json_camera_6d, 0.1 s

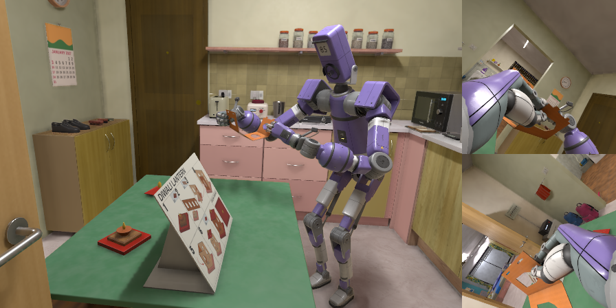R -15 -171 1432, 28 25 -93, -96 15 -25, 0, tips 16 38 124, 21 49 125, 4 49 125, -13 46 122. L 192 -132 1396, -32 -26 91, 81 43 41, 0, tips 15 -40 124, 22 -51 126, 4 -51 123, -13 -49 122. Base. Camera 1303, 2 -97 -25
{"right": {"position": [-0.015, -0.171, 1.432], "rotation": [-0.076, -0.957, -0.281, -0.956, 0.150, -0.251], "gripper": 0.000, "thumb": [0.016, 0.038, 0.124], "index": [0.021, 0.049, 0.125], "middle": [0.004, 0.049, 0.125], "ring": [-0.013, 0.046, 0.122]}, "left": {"position": [0.192, -0.132, 1.396], "rotation": [0.493, -0.867, -0.074, 0.809, 0.426, 0.406], "gripper": 0.000, "thumb": [0.015, -0.040, 0.124], "index": [0.022, -0.051, 0.126], "middle": [0.004, -0.051, 0.123], "ring": [-0.013, -0.049, 0.122]}, "base": [0.000, 0.000, 0.000]}

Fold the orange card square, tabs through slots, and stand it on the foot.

{"right": {"position": [-0.011, -0.172, 1.433], "rotation": [0.083, -0.968, -0.236, -0.963, -0.017, -0.270], "gripper": 0.000, "thumb": [0.017, 0.064, 0.113], "index": [0.018, 0.029, 0.114], "middle": [0.004, 0.047, 0.125], "ring": [-0.012, 0.043, 0.120]}, "left": {"position": [0.177, -0.129, 1.387], "rotation": [0.371, -0.918, -0.142, 0.880, 0.299, 0.370], "gripper": 0.000, "thumb": [0.018, -0.068, 0.112], "index": [0.019, -0.032, 0.117], "middle": [0.004, -0.048, 0.122], "ring": [-0.012, -0.044, 0.119]}, "base": [0.000, 0.000, 0.000]}
